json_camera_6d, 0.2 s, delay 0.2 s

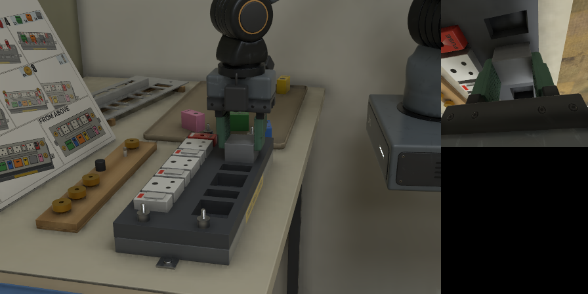R 33 -13 918, 2 94 35, 97 6 -22, 44. Base. Camera 381, -1 -94 -35
{"arm": {"position": [0.033, -0.013, 0.918], "rotation": [0.232, -0.341, 0.911, 0.973, 0.063, -0.224], "gripper": 0.044}, "base": [0.000, 0.000, 0.000]}

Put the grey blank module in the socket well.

{"arm": {"position": [0.033, -0.004, 0.922], "rotation": [0.232, -0.341, 0.911, 0.973, 0.063, -0.224], "gripper": 0.034}, "base": [0.000, 0.000, 0.000]}
